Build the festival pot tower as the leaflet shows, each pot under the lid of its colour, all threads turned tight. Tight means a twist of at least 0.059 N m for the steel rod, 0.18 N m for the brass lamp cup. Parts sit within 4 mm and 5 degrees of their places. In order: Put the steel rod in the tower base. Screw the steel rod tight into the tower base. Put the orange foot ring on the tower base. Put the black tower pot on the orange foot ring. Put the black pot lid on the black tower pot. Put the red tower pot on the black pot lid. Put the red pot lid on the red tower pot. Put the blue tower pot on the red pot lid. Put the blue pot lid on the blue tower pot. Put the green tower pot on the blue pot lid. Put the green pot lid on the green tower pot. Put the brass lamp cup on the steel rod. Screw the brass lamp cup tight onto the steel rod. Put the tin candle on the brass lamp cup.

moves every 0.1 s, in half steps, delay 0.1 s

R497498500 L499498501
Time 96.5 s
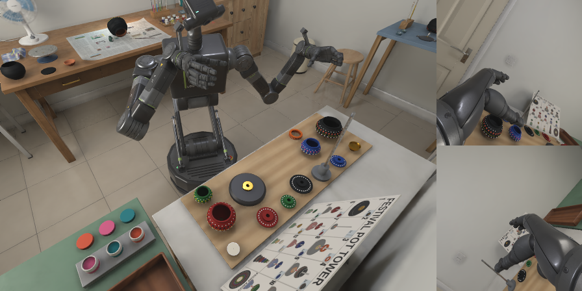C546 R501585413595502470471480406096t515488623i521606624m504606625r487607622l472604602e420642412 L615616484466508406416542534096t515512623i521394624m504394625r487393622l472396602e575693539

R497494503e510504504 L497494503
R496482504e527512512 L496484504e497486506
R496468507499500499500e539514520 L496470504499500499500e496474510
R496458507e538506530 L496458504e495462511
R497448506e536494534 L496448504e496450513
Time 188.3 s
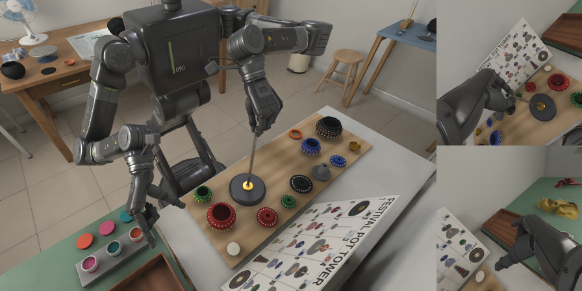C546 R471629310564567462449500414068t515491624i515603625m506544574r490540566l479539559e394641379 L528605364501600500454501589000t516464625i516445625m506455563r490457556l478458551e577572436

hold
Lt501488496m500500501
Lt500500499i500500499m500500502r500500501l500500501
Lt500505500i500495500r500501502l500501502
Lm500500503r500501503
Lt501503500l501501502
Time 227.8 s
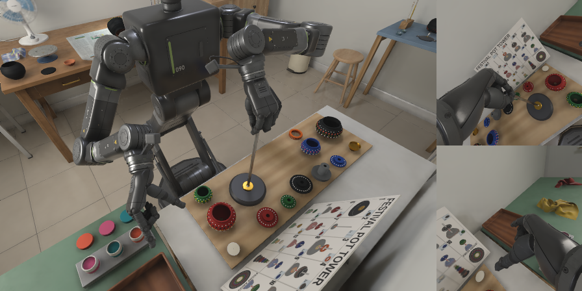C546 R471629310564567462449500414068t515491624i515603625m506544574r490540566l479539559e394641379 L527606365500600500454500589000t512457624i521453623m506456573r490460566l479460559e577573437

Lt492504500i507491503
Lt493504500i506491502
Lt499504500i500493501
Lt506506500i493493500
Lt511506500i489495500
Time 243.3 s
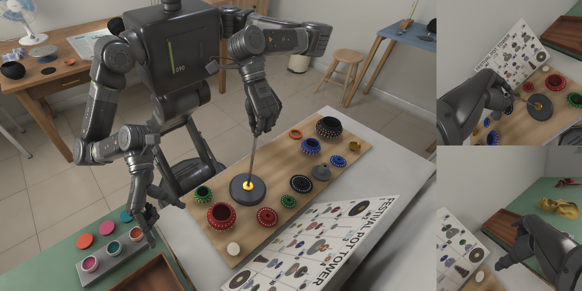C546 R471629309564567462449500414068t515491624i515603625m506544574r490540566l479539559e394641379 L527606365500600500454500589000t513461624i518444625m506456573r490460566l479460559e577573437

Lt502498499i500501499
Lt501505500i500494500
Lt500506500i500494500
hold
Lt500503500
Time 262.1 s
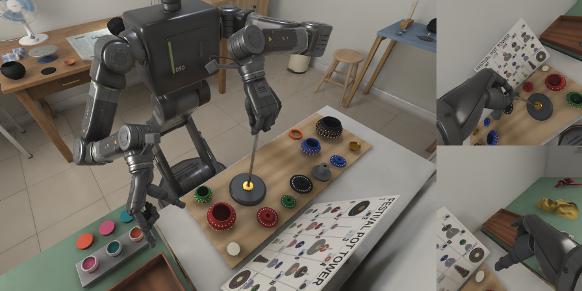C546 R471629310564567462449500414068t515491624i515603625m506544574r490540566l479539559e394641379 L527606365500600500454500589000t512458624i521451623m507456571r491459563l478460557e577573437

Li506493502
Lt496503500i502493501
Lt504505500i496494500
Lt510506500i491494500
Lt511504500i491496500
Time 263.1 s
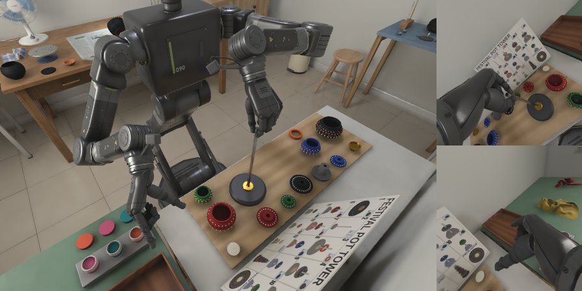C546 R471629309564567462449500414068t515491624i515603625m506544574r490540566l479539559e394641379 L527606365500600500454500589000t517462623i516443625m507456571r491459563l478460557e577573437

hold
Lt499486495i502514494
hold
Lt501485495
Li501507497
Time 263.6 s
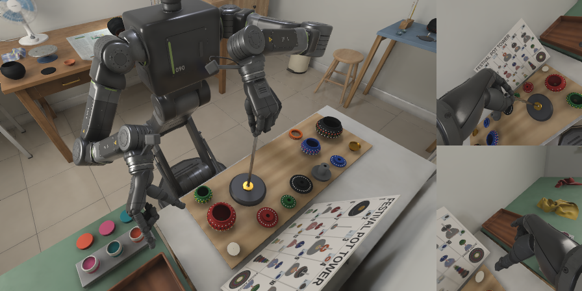C546 R471629309564567462449500414068t515491624i515603625m506544574r490540566l479539559e394641379 L527606365500600500454500589000t513458623i519451622m507456571r491459563l478460557e577573436

Lt502487496i501506498
hold
Lt495500501i503495503
Lt493502500i504494502
Lt492502500i506493502
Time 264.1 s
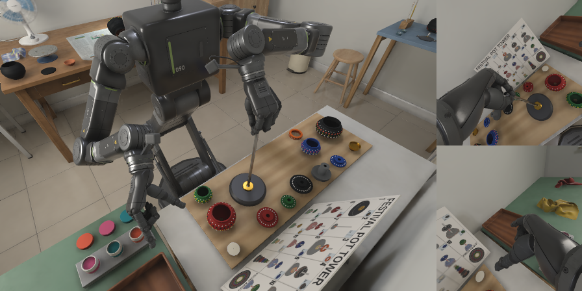C546 R471629310564567462449500414068t515491624i515603625m506544574r490540566l479539559e394642379 L527606365500600500454500589000t511459624i522450624m507456571r491459563l478460557e577573437

Lt496502499i504494500
Lt502504500i499494500
Lt508506500i493494500
Lt511505500i489495500
Lt509501499i492499500
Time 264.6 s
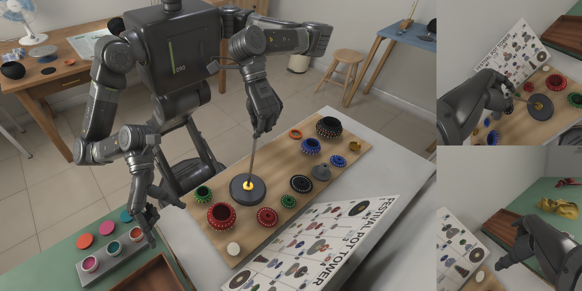C546 R471629309564567462449500414068t515491624i515603625m506544574r490540566l479539559e394641379 L528606365500600500454500589000t509464624i524441625m507456571r491459563l478460557e577573437

Lt505494499i497506499
Lt502487497i501514497
Lt500484496i502517496
Lt497487496i502515495
Lt497487496
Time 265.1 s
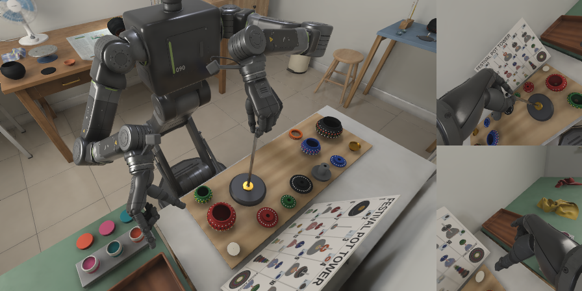C546 R471629309564567462449500414068t515491624i515603625m506544574r490540566l479539559e394641379 L527606365500600500454500589000t517461623i516443625m507456571r491459563l478460557e577573437

Li503515494
Lt499486495
hold
Lt500485495
hold
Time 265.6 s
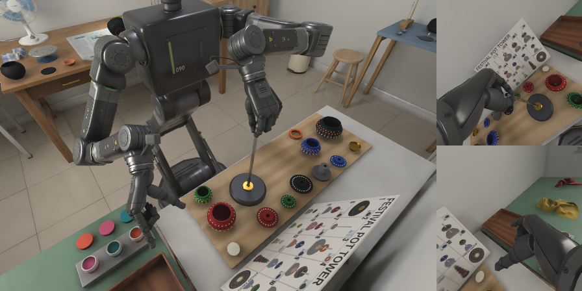C546 R471629309564567462449500414068t515491624i515603625m506544574r490540566l479539559e394641379 L527606365500600500454500589000t514461624i517444625m507456571r491459563l478460557e577573436

hold
Li502515494
Lt497501500i503499500
Lt496504500i504496500
Lt496505500
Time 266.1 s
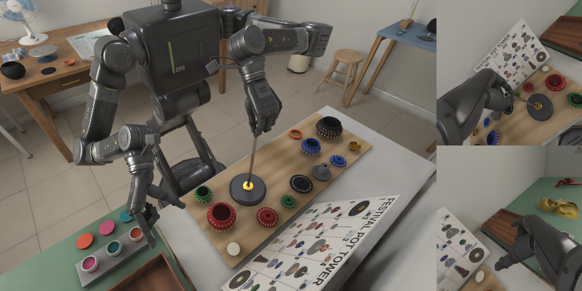C546 R471629310564567462449500414068t515491624i515603625m506544574r490540566l479539559e394642379 L527606365500600500454500589000t513461624i519444625m507456571r491459563l478460557e577573437

Lt499504500i500496500
Lt504503500i497497500
Lt507502500i495498500
Lt506501500i495499500
Lt504496499i498504499
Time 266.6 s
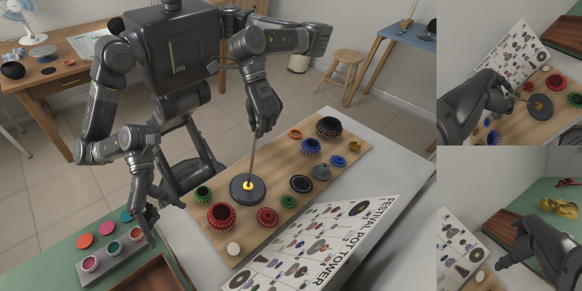C546 R471629309564567462449500414068t515491624i515603625m506544574r490540566l479539559e394641379 L528606365500600500454500589004t514466624i518439625m507456571r491459563l478460557e577573437

Lt501489497i500511497
Lt500483496i502517496
Lt497486496i503516496
hold
hold
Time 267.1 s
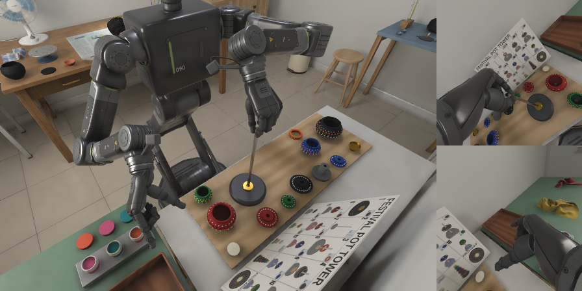C546 R471629309564567462449500414068t515491624i515603625m506544574r490540566l479539559e394641379 L527606365500600500454500589000t517461624i516443625m507456571r491459563l478460557e577573436

Lt499487495
Li501513494
Lt501486495
hold
hold
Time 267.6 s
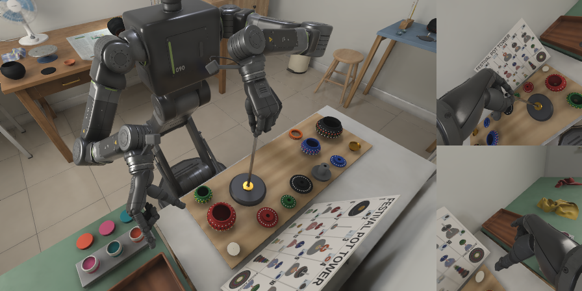C546 R471629309564567462449500414068t515491624i515603625m506544574r490540566l479539559e394641379 L527606365500600500454500589000t514461624i518445625m507456571r491459563l478460557e577573436

hold
Lt504487496i501511496
Lt503494498i501505498
Lt500503500i501497500
Lt499506500i501494500
Lt499505500
Lt500503500i499496500
Lt501501500
Lt502501500i498499500
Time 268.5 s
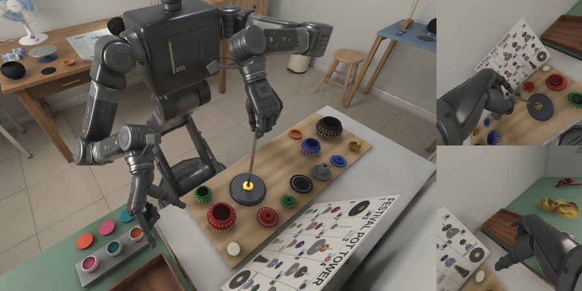C546 R471629310564567462449500414068t515491624i515603625m506544574r490540566l479539559e394642379 L528606365500600500454500589004t514466624i518438625m507456571r491459563l478460557e577573437

Lt500501500i500501500
Lt500501501i499501501m500500502r500500502l500500501
Lt500501501i498501501m500500503l500500502
Lt501504500i498497500
Lt501507500i499493500r500500501
Li499493500l501501501
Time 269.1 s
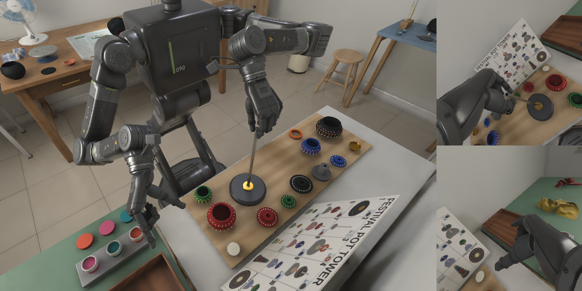C546 R471629309564567462449500414068t515491624i515603625m506544574r490540566l479539559e394641379 L527606365500600500454500589006t515468624i516438626m507456574r491459565l478460558e577573437

hold
hold
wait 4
L503498503501500499500
hold
hold
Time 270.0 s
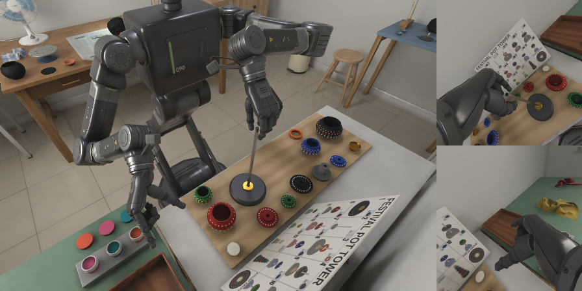C546 R471629309564567462449500414068t515491624i515603625m506544574r490540566l479539559e394641379 L528606365500600500454500589016t515474624i515432626m507456574r491460566l479461559e577573436

hold
Lt500495500i501506500
hold
Lt500495500i501507500
Lt500496500i500507500
Lt500496500i500506500
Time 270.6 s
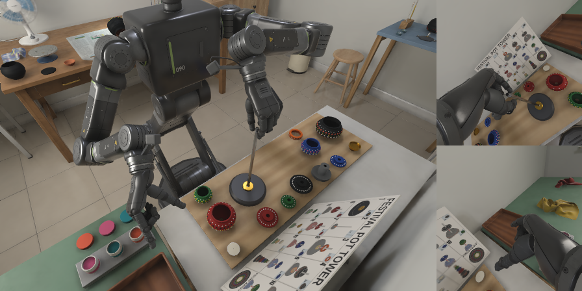C546 R471629309564567462449500414068t515491624i515603625m506544574r490540566l479539559e394641379 L528606365500600500454500589008t515470624i516437626m507456574r491460566l479461559e577573436

Lt500496500i501507500
Lt499496500i500502499
Lt499496500
Lt500496500
Lt500499499i500504499
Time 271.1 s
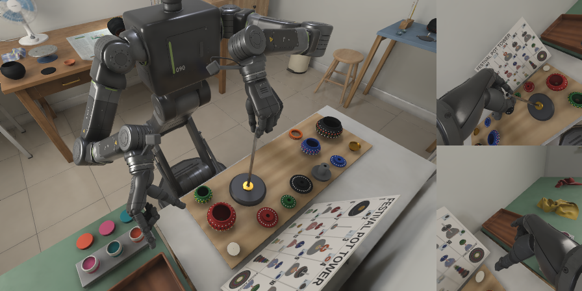C546 R471629309564567462449500414068t515491624i515603625m506544574r490540566l479539559e394641379 L528606365500600500454500589001t515465624i516442626m507456574r491460566l479461559e577573436

Lt501496498i502509498m500500498r499500499l500500499
Lt501494498i502511497m500500497r499500497l500500497
Lm500500497
Lm500500497r500500497
Lt500493498m500500497r500500497l501499498
Lm500500497l501499498
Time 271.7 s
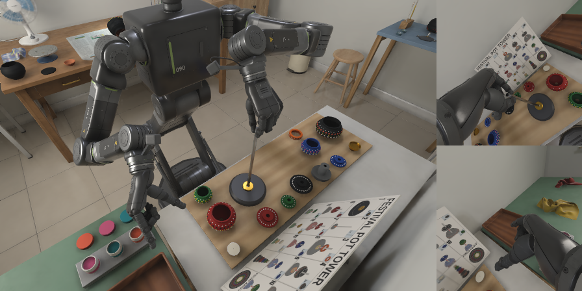C546 R471629309564567462449500414068t515491624i515603625m506544574r490540566l479539559e394641379 L528606365500600500454500589000t515464624i516443626m507456571r490460563l479461557e577573436

Lt500492498i501510497m500500497r500500497l501499498
Lt500492497m500500497r500499497l500500498
Lm500500497l500500498
Lt501491497i502511496m500500497r500499497l500500498
Li502512495m500500497l500499498
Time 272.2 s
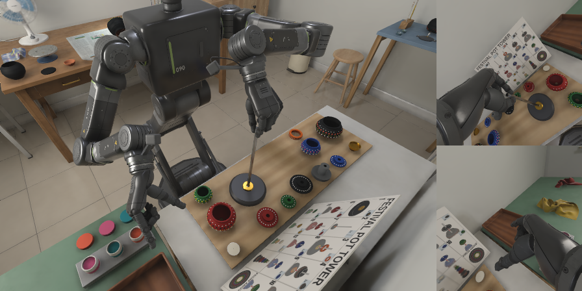C546 R471629309564567462449500414068t515491624i515603625m506544574r490540566l479539559e394641379 L528606365500600500454500589000t515463624i516443626m507456566r490459558l479460553e577573436

Lt501490497i502513495r500499498
Lt501489496i502514495m500499498
Li502513495r500499499l500499499
Lr500499499
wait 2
Lt501493498i501506498m500500501r500501501l500500501
Lt500504500i500496500m500500502r500501502l500501502
Lt500505500i500495500m500500503r500501503
L500496503l501501502
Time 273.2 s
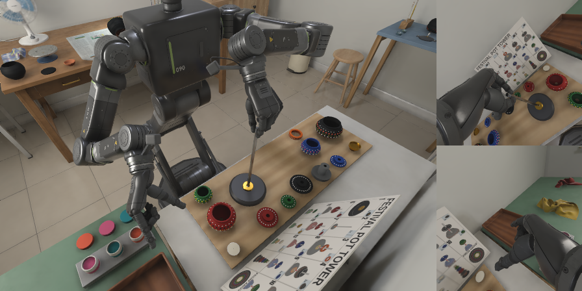C546 R471629309564567462449500414068t515491624i515603625m506544574r490540566l479539559e394641379 L528606365500600500454500589003t515465624i516441626m507455564r490459558l478459552e577573436

Lm500501502r500500502l501500502
Lt501501500m500501502r500500502
Lt501499500i499502500
Lt501494499i500507499m500500502l500500501
Lt501487497i502514497r500500501
Lt501483495i503517495
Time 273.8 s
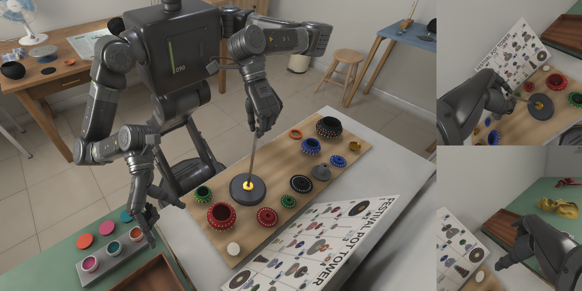C546 R471629309564567462449500414068t515491624i515603625m506544574r490540566l479539559e394641379 L528606365500600500454500589003t516466624i516441626m507456567r490459560l478459554e577572436

Lt498486496i503516495
Lr500500501l500500501
Lt498486495m500500501
Lt499485495i502516494
hold
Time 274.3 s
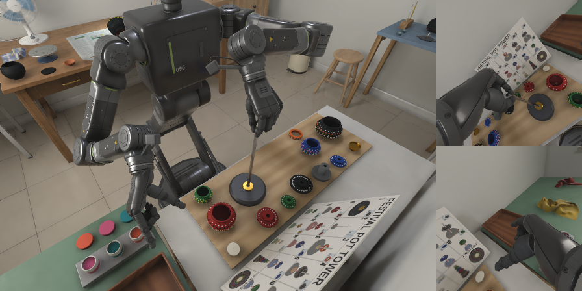C546 R471629309564567462449500414068t515491624i515603625m506544574r490540566l479539559e394641379 L527606365500600500454500589000t514462623i517444626m507455568r490459561l478459556e577572436

Lt501484496
Li503516495
hold
hold
Lt494501500i502495501
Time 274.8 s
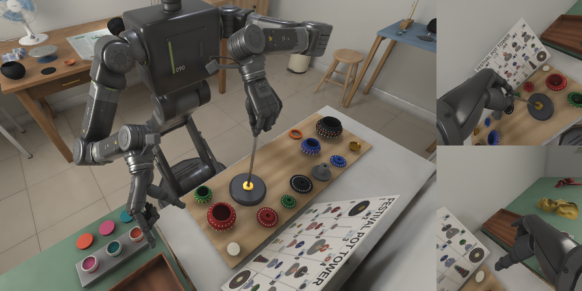C546 R471629310564567462449500414068t515491624i515603625m506544574r490540566l479539559e394641379 L527605365500600500454500589000t513458624i521451625m507455569r490459562l478459556e577572436

Lt492504500i505490502
Lt493504500
Lt498504500i502492501
Lt505506500i496494500
L500498503t509506500i491495500
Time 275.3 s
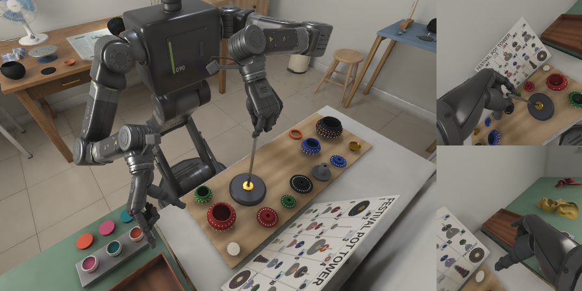C546 R471629309564567462449500414068t515491624i515603625m506544574r490540566l479539559e394642379 L528606365500600501454500589000t505462624i526445625m507455569r490459562l478459556e577572436

Lt509504500i491496500
Lt506498499i495502499
Lt503490498i499510498
Lt502484496i502516496
Lt498485496i502517496
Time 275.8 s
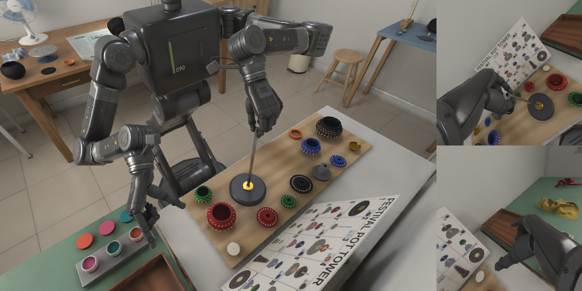C546 R471629309564567462449500414068t515491624i515603625m506544574r490540566l479539559e394641379 L528606365500600500454500589001t516464623i516442625m507455569r490459562l478459556e577573436

Li503516495
Lt498486495
Lt499485495i503516494
Lt500485495
Lt501484495i502515494
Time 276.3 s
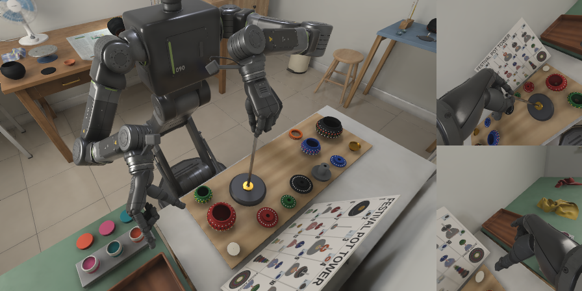C546 R471629309564567462449500414068t515491624i515603625m506544574r490540566l479539559e394641379 L527606365500600500454500589000t513462624i517445626m507455569r490459562l478459556e577572436

hold
Lt502484496i503515495
hold
Lt495498500i503501500
Lt494503500i504492502
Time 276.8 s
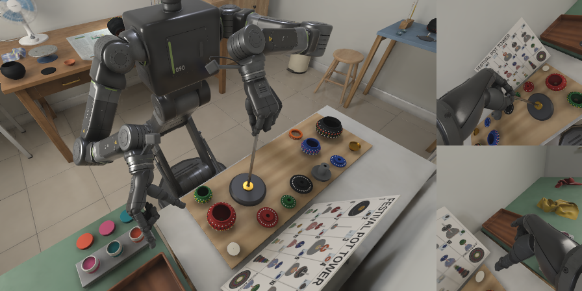C546 R471629310564567462449500414068t515491624i515603625m506544574r490540566l479539559e394642379 L527606365500600500454500589000t512457623i521454623m507455569r490459562l478459556e577572436

Lt492504500i505491502
Lt496503499i503493501
Lt502505500i498494500
Lt508506500i493494500
Lt510505500i490495500
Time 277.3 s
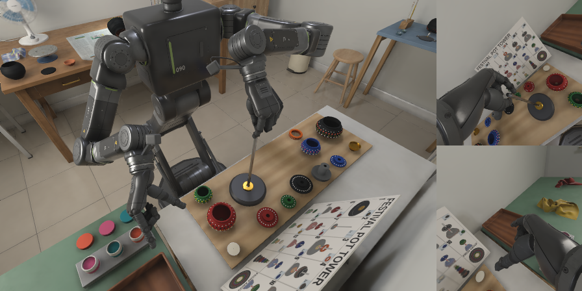C546 R471629309564567462449500414068t515491624i515603625m506544574r490540566l479539559e394642379 L528606365500600500454500589000t506463623i525444625m507455569r490459562l478459556e577573436

Lt508501500i493499500
Lt504494499i497507499
Lt502486497i501515497
Lt502483495i503517495
Lt498486496i503516495
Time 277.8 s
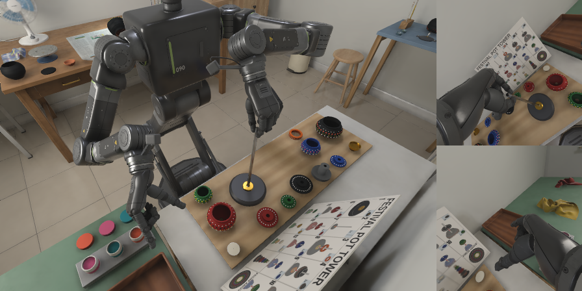C546 R471629309564567462449500414068t515491624i515603625m506544574r490540566l479539559e394641379 L528606365500600500454500589000t516463623i516443626m507455569r490459562l478459556e577572436

hold
Lt498486495
Lt499485495i502516494
Lt500484495
Lt501484495i503516494
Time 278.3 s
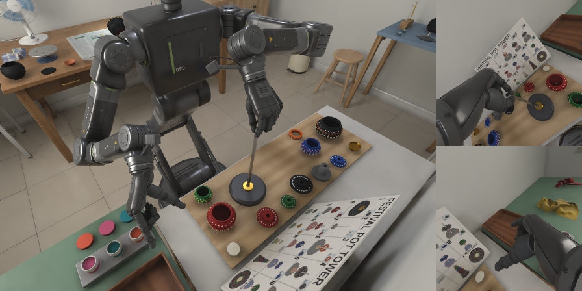C546 R471629309564567462449500414068t515491624i515603625m506544574r490540566l479539559e394641379 L527606365500600500454500589000t514462624i517444626m507455569r490459562l478459556e577572436

hold
Lt501484495
Lt502486496
Lt494502501i503493503
Lt492504501i505491503
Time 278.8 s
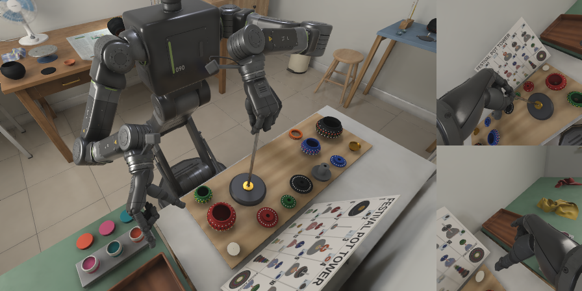C546 R471629310564567462449500414068t515491624i515603625m506544574r490540566l479539559e394641379 L527606365500600501454500589000t512458623i521454623m507455569r490459562l478459556e577573436

Lt493505500i505490502
Lt499504499i501492501
Lt506506499i495493500
Lt510505500i491495500
Lt509503500i492498500
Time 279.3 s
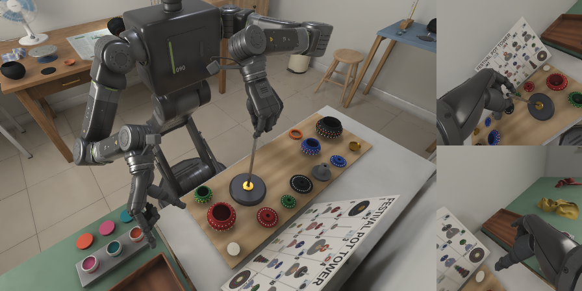C546 R471629309564567462449500414068t515491624i515603625m506544574r490540566l479539559e394642379 L528606365500600501454500589000t507464624i524442626m507455569r490459562l478459556e577573436

Lt506497499i496504499
Lt503489497i500512497
Lt501484496i502517496
Lt497486496i502516495
Lt497486496
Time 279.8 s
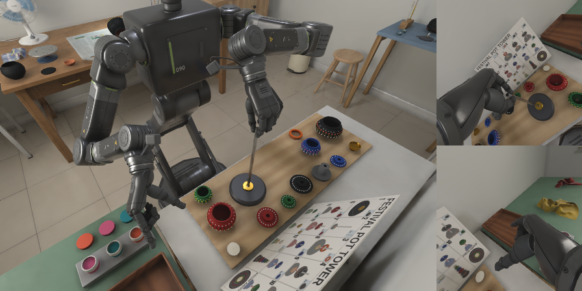C546 R471629309564567462449500414068t515491624i515603625m506544574r490540566l479539559e394641379 L528606365500600500454500589000t516463623i516444626m507455569r490459562l478459556e577572436

Li503515494
Lt499485495i503516494
hold
Lt502484495
Li503515495
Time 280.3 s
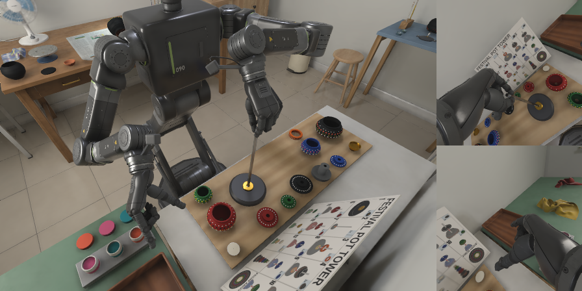C546 R471629309564567462449500414068t515491624i515603625m506544574r490540566l479539559e394641379 L527606365500600500454500589000t513462623i517444626m507455569r490459562l478459556e577572436

Lt502484496
hold
Lt495499500i502500500
Lt494504500i505491502
Lt493505500i506490502
